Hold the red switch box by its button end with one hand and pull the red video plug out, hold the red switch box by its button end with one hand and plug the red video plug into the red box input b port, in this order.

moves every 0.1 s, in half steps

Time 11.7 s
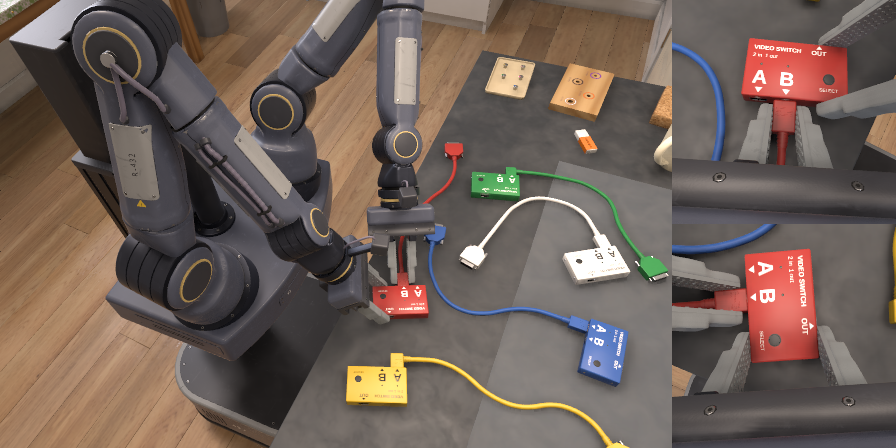C552 R507688355550587498500498400054e439572374 L515688364500572430400500500019e520591461

R499500515504494501500 L498498495
R498500512504496499500 L498498499500500500500
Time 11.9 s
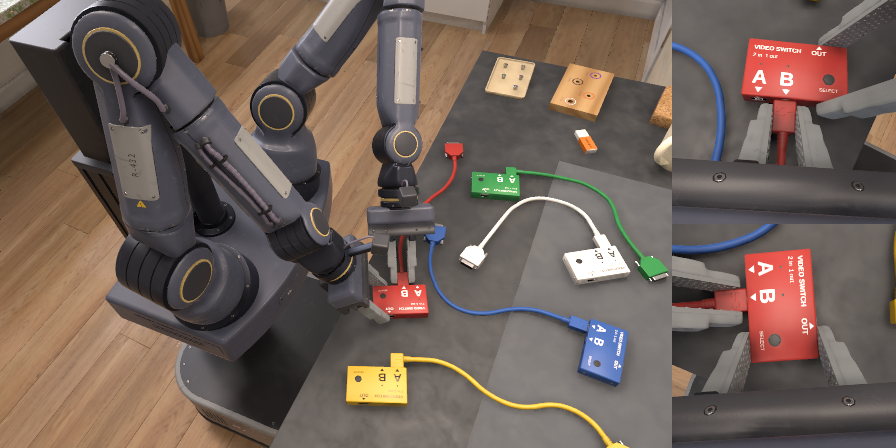C552 R507688355550587498500498400054e438572374 L515688364500572430400500500019e520591461

R499500510503498499500 L497498503
R499500504502500501500 L498498506
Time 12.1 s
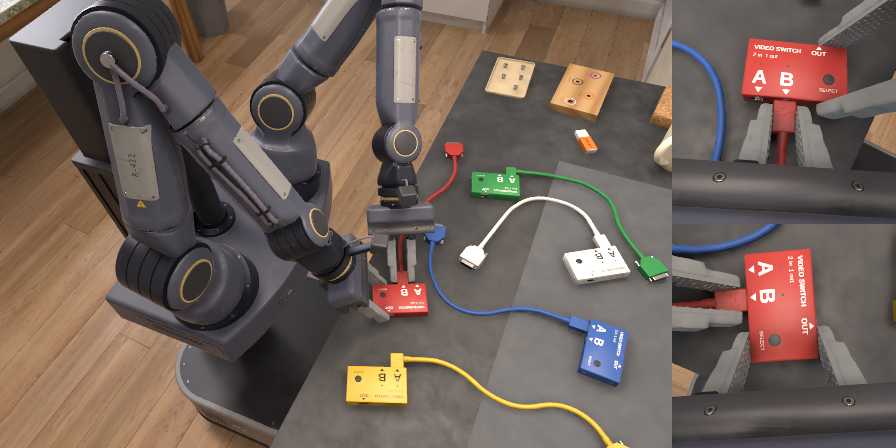C552 R507688355550586499500499400054e438572374 L515688365500572431400500500019e519591461

R499500502502502501500 L498498506
L499498504500500500500
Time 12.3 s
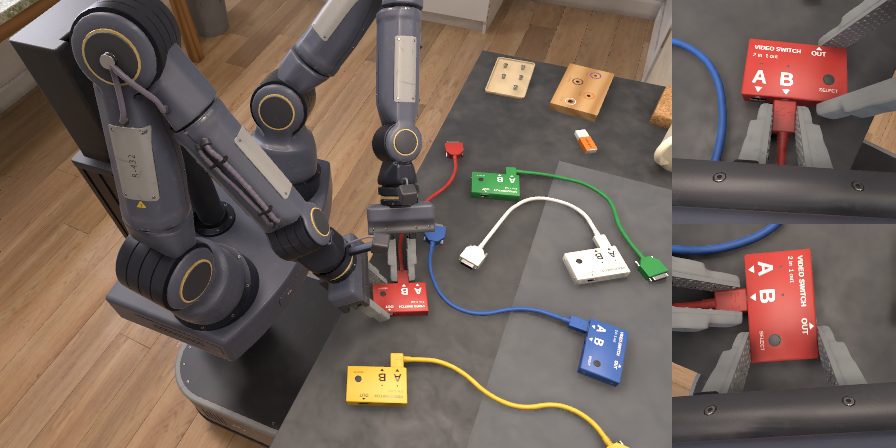C552 R507688356550586500499500400054e438572373 L515688366501572430400500500019e519591462

hold
L497500503
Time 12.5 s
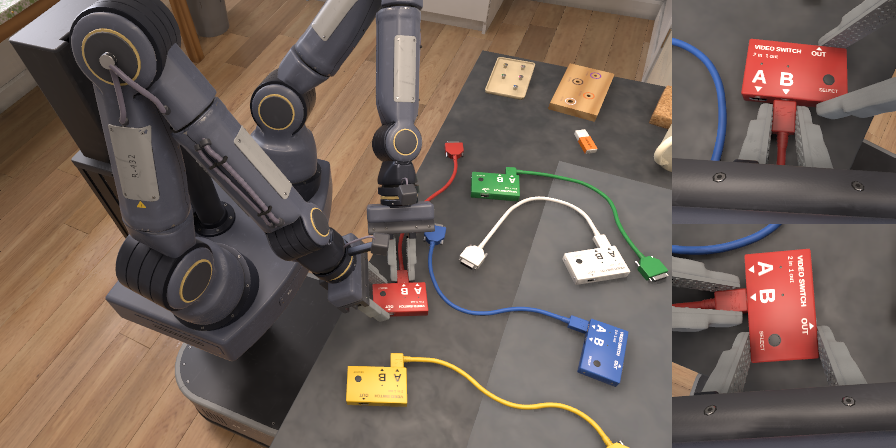C552 R507688356550586500499500400054e438572373 L515688366501572430400500500019e519591462

hold
hold
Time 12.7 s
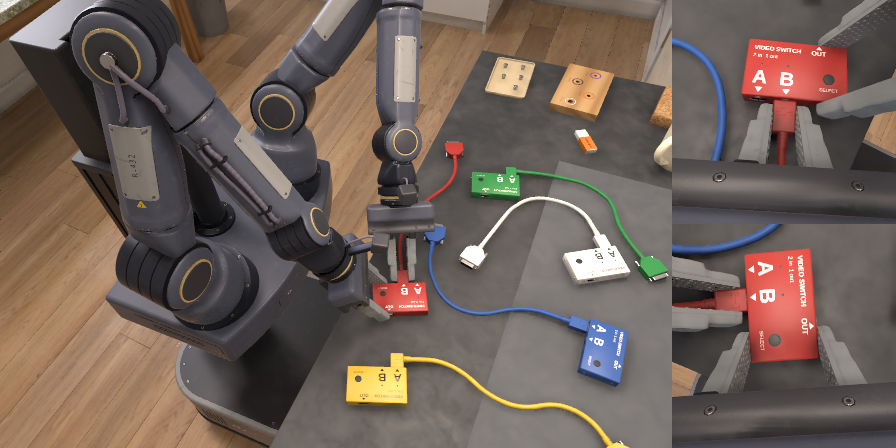C552 R507688356550587500500500400054e438572373 L515688366501572430400500500019e519591462

R497500497500502500511 L497498503502500501510
L497498503502500501506
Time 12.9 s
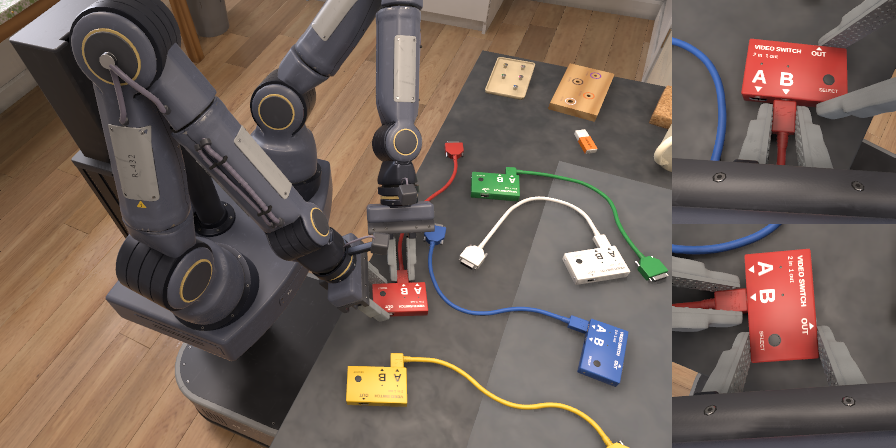C552 R506688356550587500500500400054e438572373 L515688366500572431400500500019e519591462

hold
L499500504
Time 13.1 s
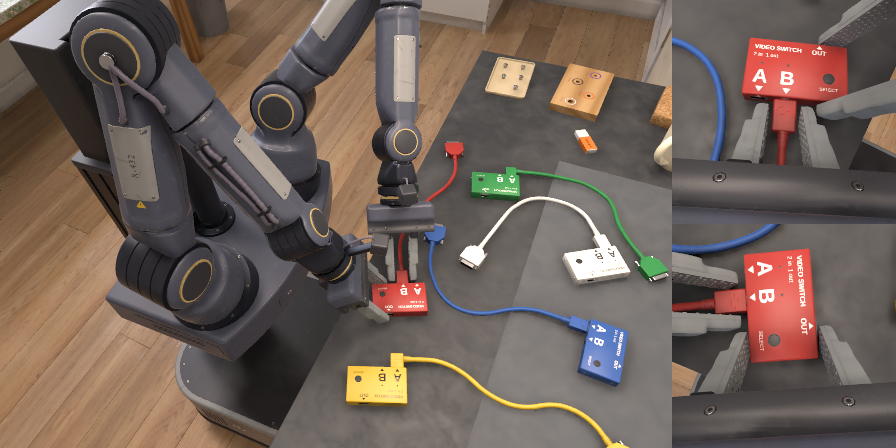C552 R506688356550587500499500400058e438572373 L515688366500572431400500500026e518590461

hold
R500498500
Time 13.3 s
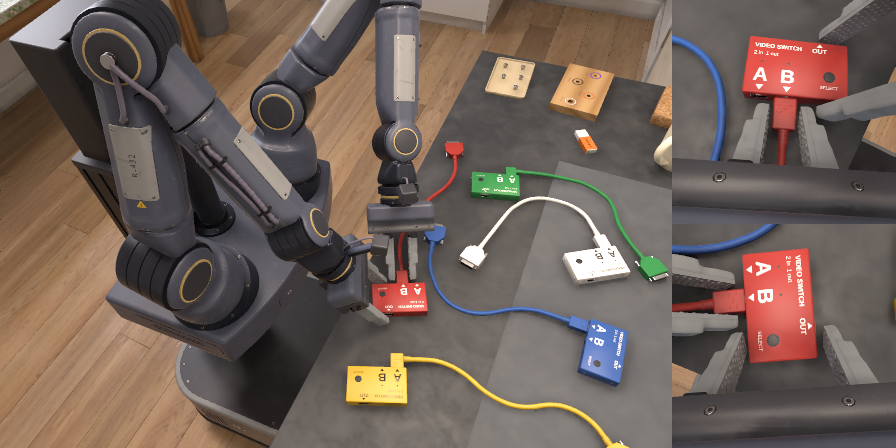C552 R506688356550587499499500400065e439572373 L515688366500572431400500500025e518590462

R497492501e490498503 L497492501
R496480501e474494495 L499480504
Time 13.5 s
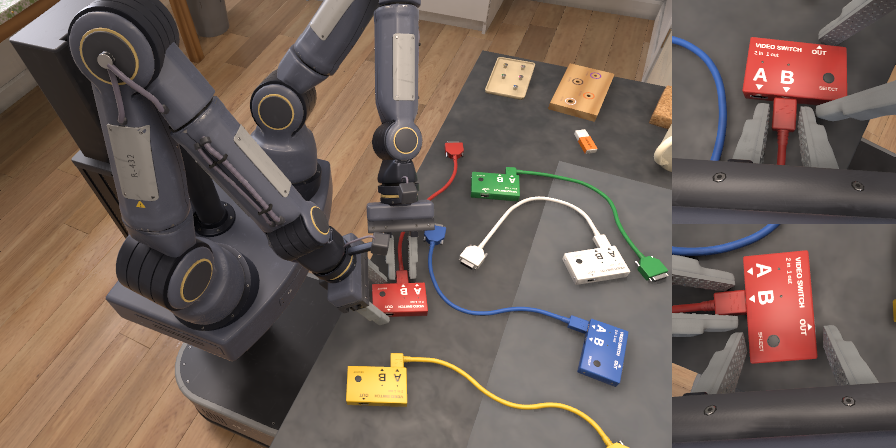C552 R507688356550587499499500400065e438572373 L515688366500572431400500500025e517589462

R496464501e456498516 L497466509
R494448500e439510557 L497448514
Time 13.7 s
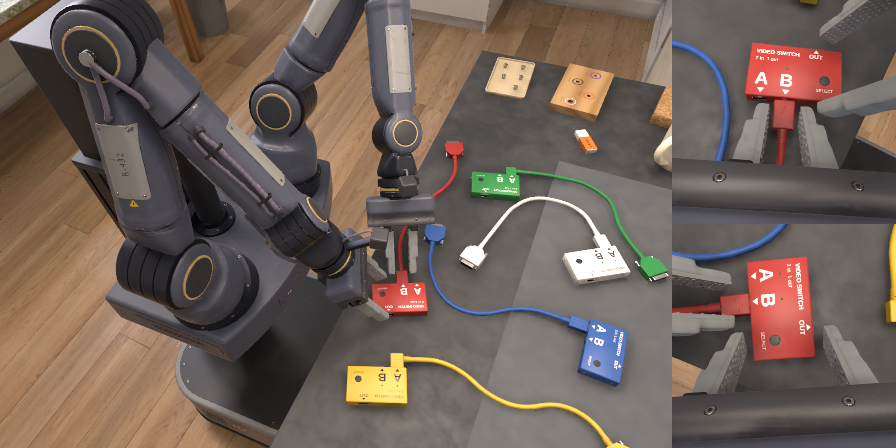C552 R506683356550587500499500400065e433571374 L515683367500572431400500500025e512585461

R491434501498500499515e430522583 L499434521498500499509
R491422501e425522567 L499422527
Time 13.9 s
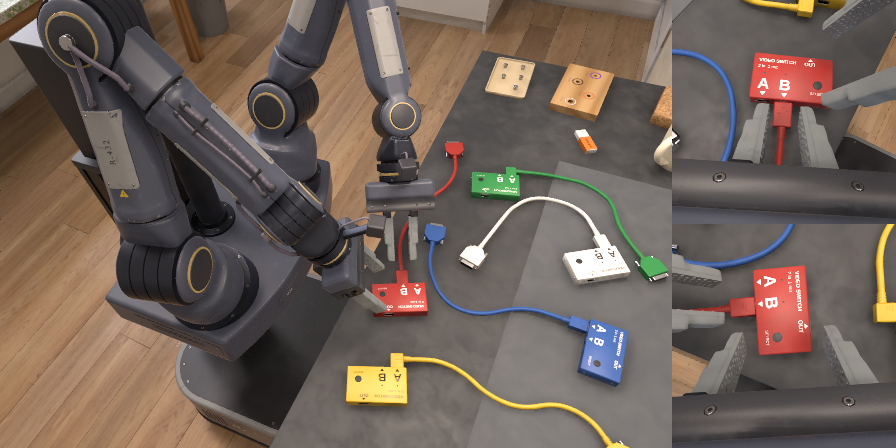C552 R505676356550586499499500400065e426573383 L515676370500572430400500500025e500578461

R494422500e430516534 L497426531
R494430500e444514520 L498434529
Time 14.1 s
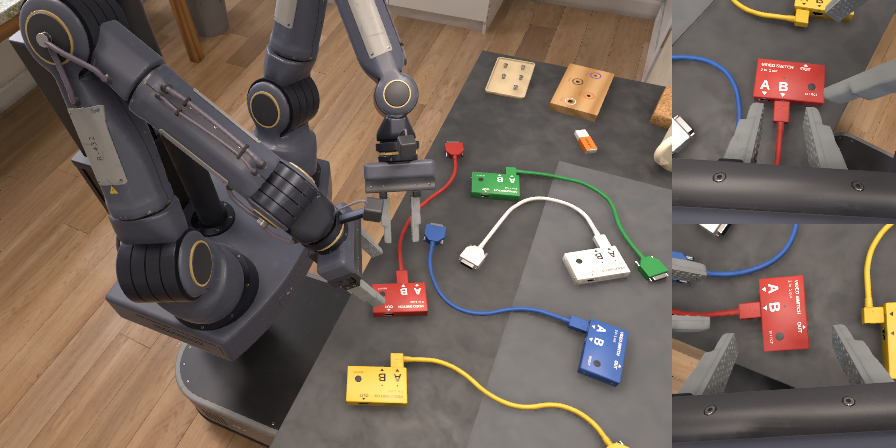C552 R505669356550586499499500400080e418575387 L515669372501571430400500500034e489574465

R494444500e460512517 L500448523502500501500
R496460499e476508508 L500464517
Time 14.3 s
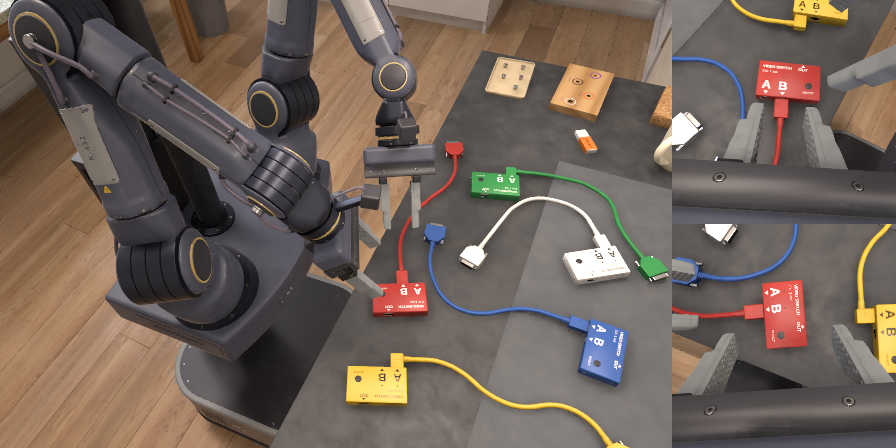C552 R504662356550586499499500400080e413576389 L515663376500572431400500499034e483573469

R498478499e487502500 L499480510
R500490500e494500498
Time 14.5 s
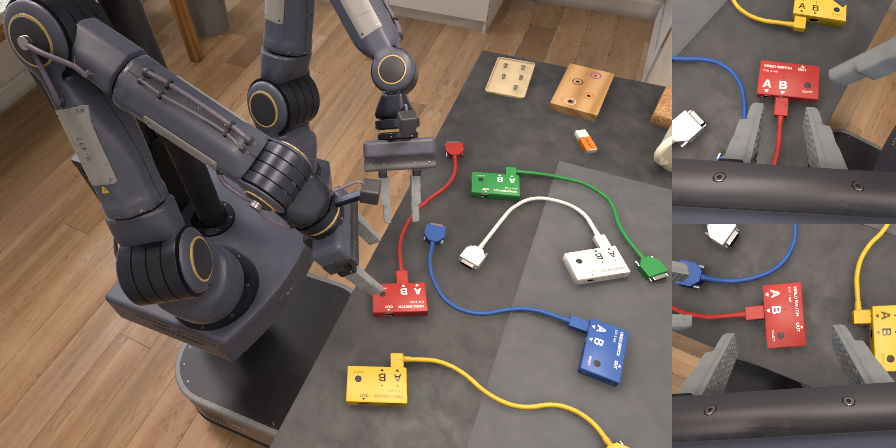C552 R504660356550586499499500400080e411577389 L515661377500572431400500499034e480573470

Re498500499 L498498499
R498500499
hold
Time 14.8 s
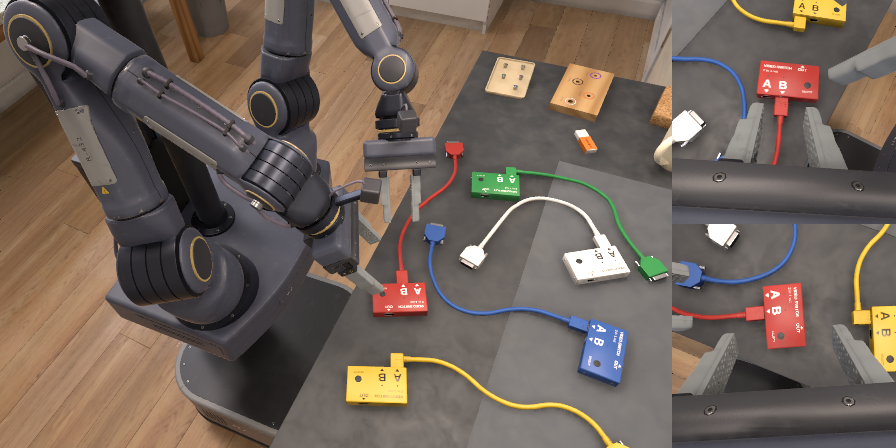C552 R504660356550586499499500400080e411577389 L515661377500572431400500499034e480573470

hold
R500500500
hold
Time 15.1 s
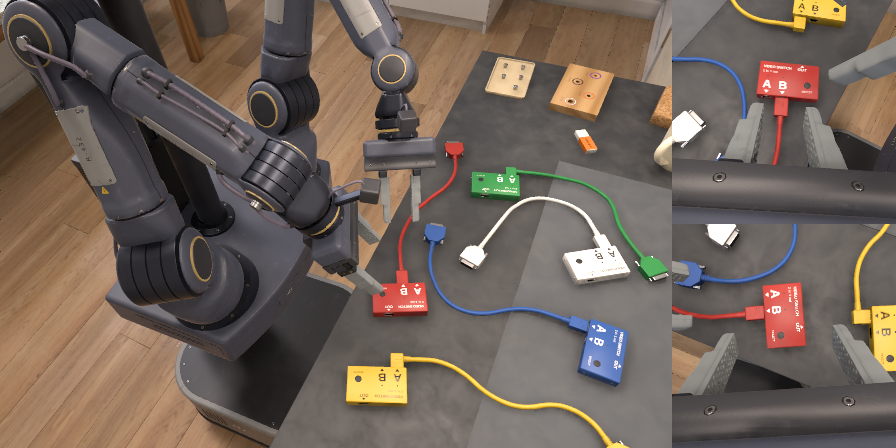C552 R504660356550586499499500400080e411577389 L515661376500572431400500500034e480573470

R500500500
R500500500
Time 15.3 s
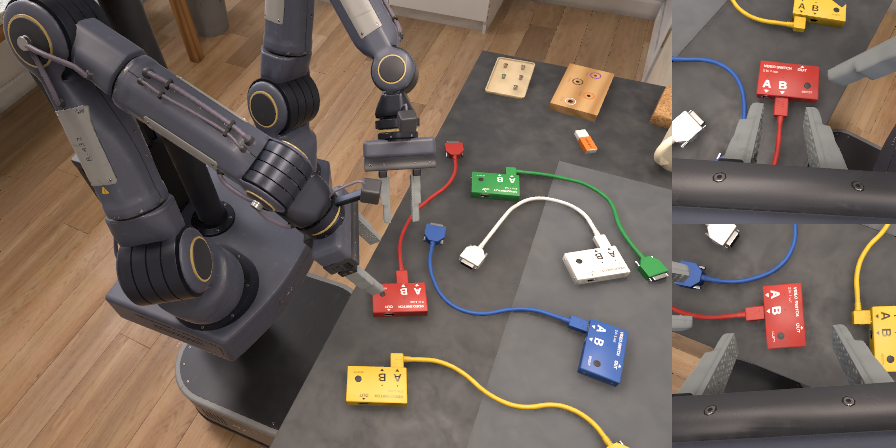C552 R504660356550586499499500400080e411577389 L515661376500572431400500500034e480573470

hold
hold
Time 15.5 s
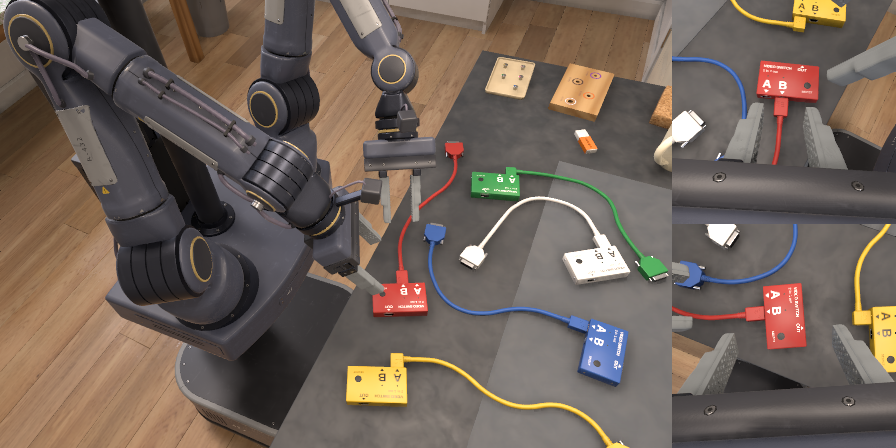C552 R504660356550586499499500400080e412577389 L515661376500572431400500500034e480573470

hold
hold
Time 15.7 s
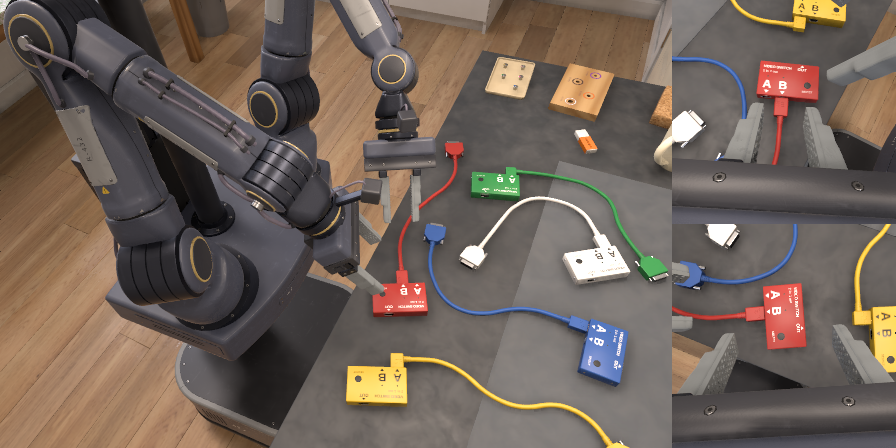C552 R504660356550586499499500400080e412577389 L515661376500572431400500500034e480573470

hold
hold
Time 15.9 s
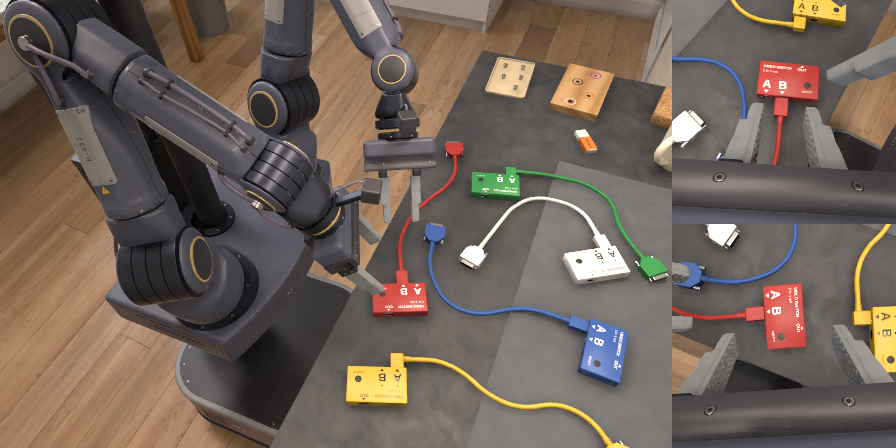C552 R504660356550586499499500400080e412577389 L515661376500572431400500500034e480573470

done
